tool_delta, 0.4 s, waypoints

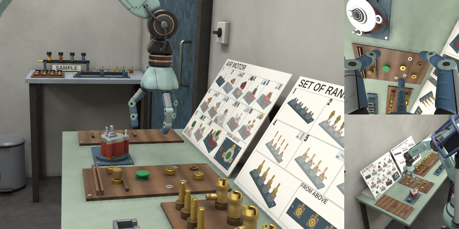R -26 252 1024, -1 100 0, 99 1 -10, 91, tips 0 -59 147, 44 25 147, -44 25 147. Base. Camera 364, 1 22 98, 100 -4 0

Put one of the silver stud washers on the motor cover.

R484549562499500499466t500514499i482490485m517490486 B500500500
